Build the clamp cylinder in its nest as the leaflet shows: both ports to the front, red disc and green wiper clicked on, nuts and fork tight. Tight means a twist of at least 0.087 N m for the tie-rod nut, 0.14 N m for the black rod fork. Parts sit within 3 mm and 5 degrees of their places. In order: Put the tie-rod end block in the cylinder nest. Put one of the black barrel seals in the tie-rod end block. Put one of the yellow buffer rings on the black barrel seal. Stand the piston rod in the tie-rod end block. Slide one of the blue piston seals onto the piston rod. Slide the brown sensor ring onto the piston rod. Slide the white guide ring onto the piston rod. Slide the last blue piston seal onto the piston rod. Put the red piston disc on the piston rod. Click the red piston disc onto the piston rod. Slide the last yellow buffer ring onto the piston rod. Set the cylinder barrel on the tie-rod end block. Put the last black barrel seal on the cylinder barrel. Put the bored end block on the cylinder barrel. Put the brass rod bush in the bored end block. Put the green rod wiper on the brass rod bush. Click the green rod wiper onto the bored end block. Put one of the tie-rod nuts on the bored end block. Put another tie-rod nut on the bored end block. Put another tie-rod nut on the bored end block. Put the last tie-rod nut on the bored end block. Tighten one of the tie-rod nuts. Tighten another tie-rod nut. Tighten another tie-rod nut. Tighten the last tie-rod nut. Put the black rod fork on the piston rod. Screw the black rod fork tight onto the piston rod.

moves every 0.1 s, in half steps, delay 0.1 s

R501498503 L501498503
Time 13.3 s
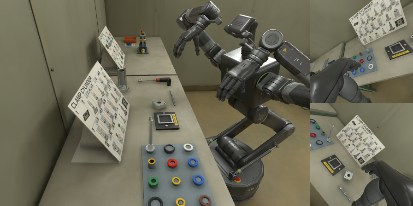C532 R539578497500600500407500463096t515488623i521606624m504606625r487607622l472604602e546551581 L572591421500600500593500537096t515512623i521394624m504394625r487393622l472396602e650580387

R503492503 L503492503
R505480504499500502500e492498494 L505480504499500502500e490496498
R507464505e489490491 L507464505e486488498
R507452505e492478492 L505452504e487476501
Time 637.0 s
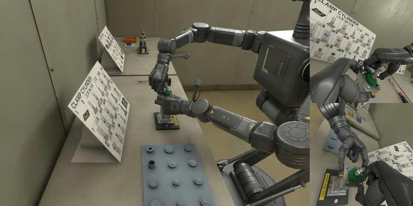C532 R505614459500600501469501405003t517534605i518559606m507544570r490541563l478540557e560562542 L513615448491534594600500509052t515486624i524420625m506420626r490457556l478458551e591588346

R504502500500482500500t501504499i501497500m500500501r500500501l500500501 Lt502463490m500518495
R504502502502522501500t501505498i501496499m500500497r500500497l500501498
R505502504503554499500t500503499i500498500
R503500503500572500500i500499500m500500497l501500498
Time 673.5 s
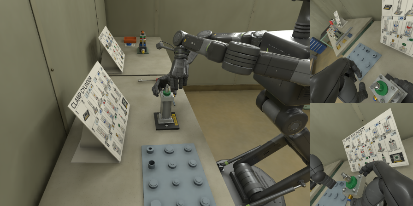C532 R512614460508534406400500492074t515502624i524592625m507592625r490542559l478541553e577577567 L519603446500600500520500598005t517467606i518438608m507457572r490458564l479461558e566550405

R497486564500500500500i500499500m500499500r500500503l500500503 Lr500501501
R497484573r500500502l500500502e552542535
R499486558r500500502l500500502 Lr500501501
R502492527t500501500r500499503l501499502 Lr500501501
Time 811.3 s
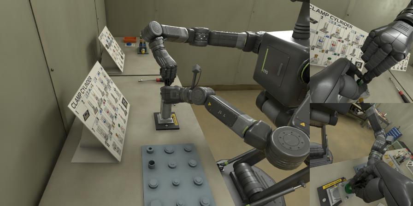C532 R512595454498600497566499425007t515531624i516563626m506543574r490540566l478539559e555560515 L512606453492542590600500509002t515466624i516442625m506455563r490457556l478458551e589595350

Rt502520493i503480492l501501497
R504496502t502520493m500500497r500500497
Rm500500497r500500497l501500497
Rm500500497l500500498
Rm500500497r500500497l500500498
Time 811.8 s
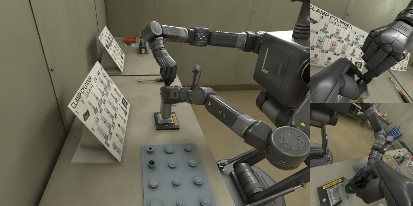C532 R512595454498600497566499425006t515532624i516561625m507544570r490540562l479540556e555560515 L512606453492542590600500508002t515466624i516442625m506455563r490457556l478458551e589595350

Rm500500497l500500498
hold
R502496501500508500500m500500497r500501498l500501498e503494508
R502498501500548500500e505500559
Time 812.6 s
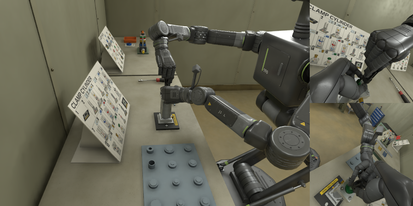C532 R512595454497600498531499405006t515532624i515561625m507544564r490541557l478541552e557561530 L512606453492542590600500508002t515466624i516442625m506455563r490457556l478458551e590595351

R503502499498536499500e508494532
R502502501498534499500
R501502503498534499500
R501502503498536499500t506520493r500501500
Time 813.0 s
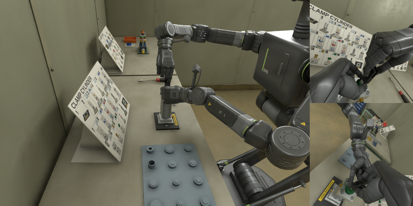C532 R512596454498600497505497400006t512532624i516561625m507545563r490542556l478541551e559560537 L512606453492542590600500508002t515465623i516442625m506455563r490457556l478458551e590595350

R501502503498536499500
R502502501500536500500
R500502500501536498500t508520493i503481493
R500502500501536498500e509480515
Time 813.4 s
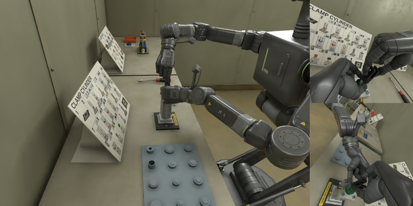C532 R512596454498600497481496402006t512532623i516561625m507545563r490542556l478541551e561559542 L512606453493542590600500508002t515465623i516441625m506455563r490457556l478458551e589595351

R501502503500532500500 Lt507469485
R501502503500520500500
Rt510520493
R501502503500502500500
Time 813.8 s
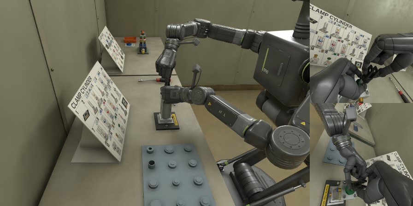C532 R512596454498600497461496408006t511532623i516561625m507545563r490543556l478541551e562555544 L512606453493542590600500508002t514464623i516441626m506455563r490457556l478458551e589595351

hold
hold
R502502501500516500500t511520493
R502502501500530500500
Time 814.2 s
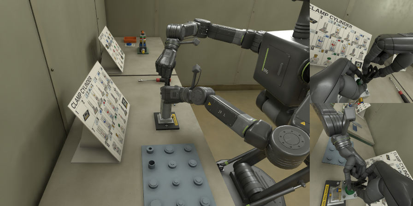C532 R512596454498600497460496409006t511532623i516561625m507545563r490543556l478541551e562555544 L512606453493542590600500508002t514464623i516441626m506455563r490457556l478458551e589595351

R501502503500524500500
R501502503t512521493i502482493
hold
Lt508470486i507536480
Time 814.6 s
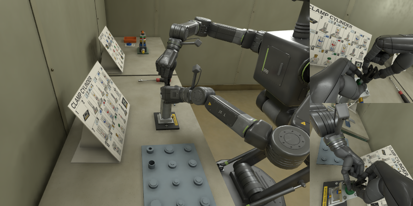C532 R512596454497600497448496414006t512532624i516561625m507545563r490543556l478541551e563553545 L512606453493542590600500508001t514464623i516441626m506455563r490457556l478458551e589595351

hold
Rt513521493
hold
R502502501501510498500
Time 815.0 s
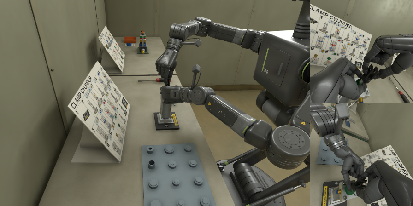C532 R512596454497600497449496414006t513532624i516561625m507545563r490543556l478541551e563553545 L512606453493542590600500508001t514464623i516441626m506455563r490457556l478458551e589595351

R502502501501524498500
R502502501500526500500
R502502501500516500500e503484499
hold
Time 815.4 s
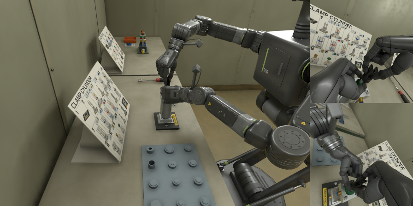C532 R512596454498600497438496421006t513532624i516561625m507545563r490543556l478541551e563552545 L512606453493542590600500508001t514464623i516440626m506455563r490457556l478458551e590595350

hold
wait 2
Lt505484494i503520492
Lt499500500i500501500
Lt500501500i500499500
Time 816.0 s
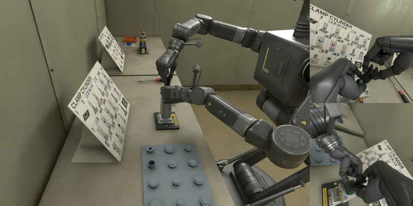C532 R512596454498600497437496422006t513532624i516561625m507545563r490543556l478541551e563550545 L512606453493542590600500508001t514464623i516440626m506455563r490457556l478458551e590594351

Lt500502500i500499500
Lt501501500i500498500
Lt501501500i500497500
Lt502508500i500492499m500501504r500502504l500502503
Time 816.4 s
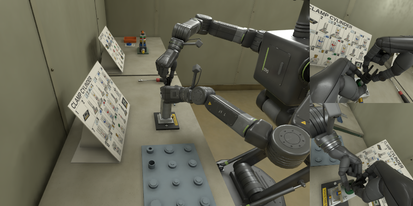C532 R512596455498600497437496422006t520533624i515561625m507545563r490543556l478541551e563550545 L512606453492542590600500508006t513468623i516438626m506455563r490457556l478458551e590594351

Rt502520493i503482494 Lt502514500i499490499r500501504
Lt502512501m500501508r500502507l501502506
Lt501505501m500501507
Lt500500501m500500506r500500504
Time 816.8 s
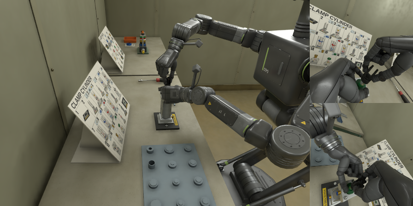C532 R512595454498600497437496422005t521533624i515562625m507545563r490543556l478541551e563550545 L512606453492542590600500508021t515479624i515429625m506457567r490459560l478460554e590594351

Rt500519493i503481493 Lm500500502r500500502l500500502
Lm500500502r500500502l500500502
Lm500500502
Lr500500502
Lr500501501l501500501
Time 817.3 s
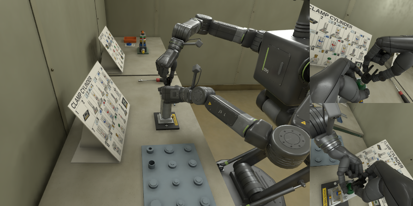C532 R512595454498600497437496423005t521533624i515562625m507545563r490543556l478541551e563550545 L512606453492542590600500508022t515479625i515427625m507457574r490459565l478460559e590594351

Rt499519493
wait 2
Rt499510497i501490497
Rt501500500i500499500
Rt500499500i500501500
Rt501499500i500502500
Rt500499500i500502500
Rt500498500i500503500
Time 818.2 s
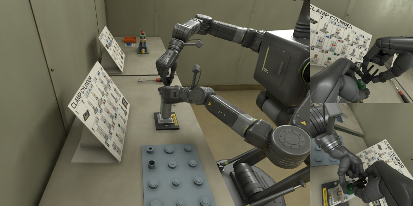C532 R512596454498600497437496422009t521531624i515564626m507545563r490543556l478541551e563550545 L512606453492542590600500509022t515479625i515427625m507457574r490460566l479461559e590594351

Rt498491500i500508500m500499504r500499502l500499501
Rt496491500r500498506l501498505
Rt496493500m499500507l500499504
Rt497497500m499500506r500499503l500499503
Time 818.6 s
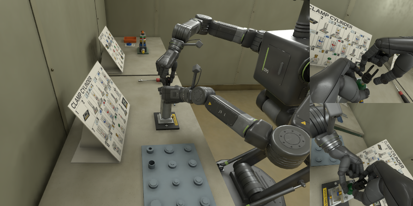C532 R512596454498600497437496422020t518523624i515571626m507544566r490541560l478540554e563550545 L512606453492542590600500509022t515479625i515427625m507457574r490460566l479461559e590594351

Rt498499500m500500506r500500502l500500502
Rm500500502r500500502
Rt499500500m500500502l501500502
Rm500500502r500500502
Rr500500502l500500502
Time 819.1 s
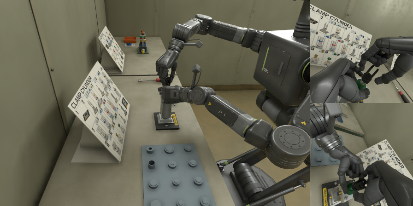C532 R512596454498600497437496422022t515521624i515572626m506544573r490540564l479539558e563550545 L512606453492542590600500509022t515479625i515427625m507457574r490460566l479461559e590594351

Rr500500502l500500502
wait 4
R504466502 L507492457
R504438510t500497500i500502500 L512484416t500503500i500497500
R511438540i500503500 L527478392
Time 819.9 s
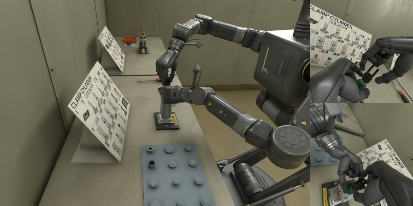C532 R512595455498600497437497422022t515521624i515572626m506544574r490541566l478539559e563550545 L513606451493542590600500508022t515479625i515427625m507457574r490460566l479461559e591593349

R520464576i500502500 L540478397
R524486602t500496500i500504500 L549480406t500506500i500495500
R524494608t500498500i500502500 L550478408t500502500i500498500
R523500610t500494500i500506500e558512579 L551478406t500507500i500493500
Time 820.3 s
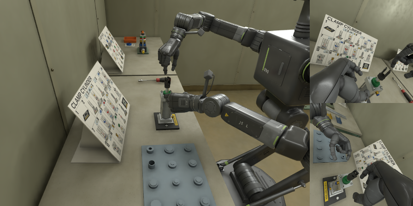C532 R515586467497600497437496422026t515518624i515575626m506544574r490541566l478539559e569548556 L519602429492542590600500509027t515482625i515424625m507457574r490460566l479461559e604584334

R524500608t500498500i500502500 L549478410t500506500i500494500
R524498606t500493500i500506500 L533486442
R523496599i500505500
R513500566
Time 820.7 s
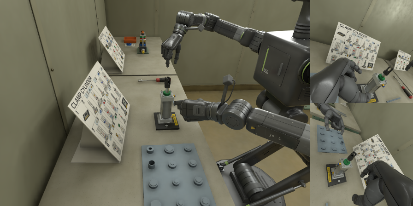C532 R519586489497600497437496422033t515514624i515580626m506544574r490541566l478539559e581552571 L528598412492542590600500509038t515489625i515417625m507457574r490460566l479461559e620577325

L500500504
R501498503
hold
hold
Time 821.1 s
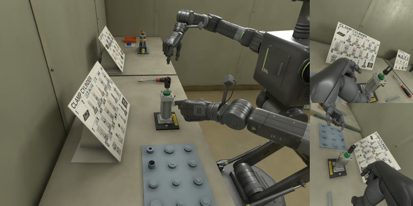C532 R521586498498600497437496422040t515510624i515584626m506544574r490541566l478539559e586554576 L528598413492542590600500509039t515490625i515416625m507457574r490460566l479461559e620577325

hold
hold
hold
hold
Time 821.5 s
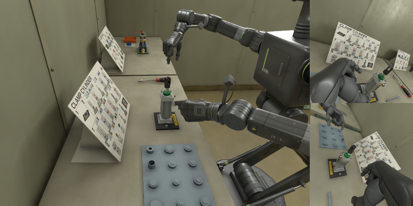C532 R521586497498600497437496422040t515509624i515584626m506544574r490541566l478539559e586553576 L528598412492542590600500509039t515490625i515416625m507457574r490460566l479461559e620577325

hold
hold
hold
hold
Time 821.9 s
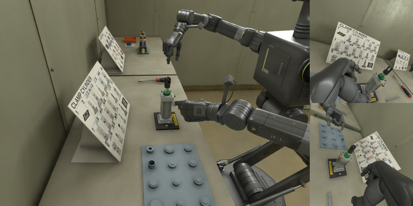C532 R521586497498600497437496422040t515509624i515584626m506544574r490541566l478539559e586553576 L528598412492542590600500509039t515490625i515416625m507457574r490460566l479461559e620578325

done
